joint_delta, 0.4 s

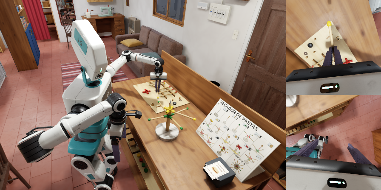R joints 0 116 31 122 -51 99 -137, 295 -327 291, 0 0 -100, 0 -100 0, 128. L joints 118 67 -113 98 99 -92 -56, 447 398 152, 0 3 -100, -100 -9 0, 9. Torso joints 379. Base. Camera 449 -853 949, -8 82 -56, 99 11 1

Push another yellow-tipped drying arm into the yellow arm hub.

R500499500500500500500500 L502434546555536488294491 B500500500
